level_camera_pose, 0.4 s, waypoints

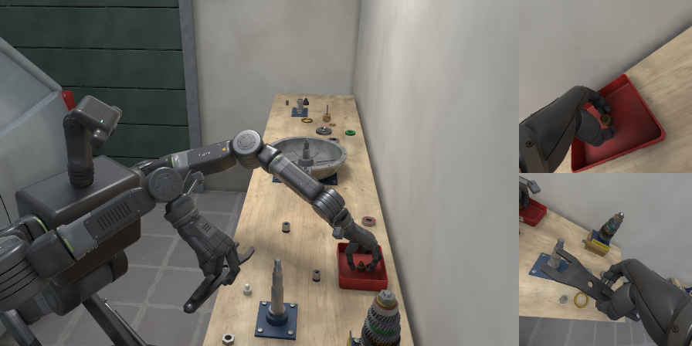R -92 613 761, 0 100 0, 91 1 -41, 31, tips 14 24 124, 23 71 125, 5 70 125, -10 43 56, -22 42 51. L 288 823 1053, 0 100 0, -100 0 5, 30, tips 15 -25 124, 23 -68 125, 6 -72 125, -10 -42 57, -22 -41 51. Base. Camera 845, 0 44 90, 100 1 0
R477653440500600500591501459031t500500500i500500500m500500500r500500500l500500500 L572706513500600500400500505030t500500500i500500500m500500500r500500500l500500500 B500500500

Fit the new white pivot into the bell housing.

R482648439500600500591500459017t507545478i498474491m500476489r500499500 L569691513500600500400500507043t500507500i500492500m500496500r500503507l500501506
